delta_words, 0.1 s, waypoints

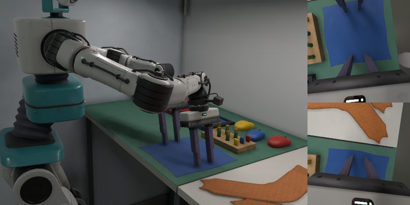R 176 458 934, 13 97 -22, -86 0 -51, 43. L 78 458 1101, 13 97 -23, -86 0 -51, 43. Base. Camera 474, 1 27 96, 100 -2 0

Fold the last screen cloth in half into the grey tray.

R down 1 tipaway 0 L down 2 near 1 tipaway 0 B500500500
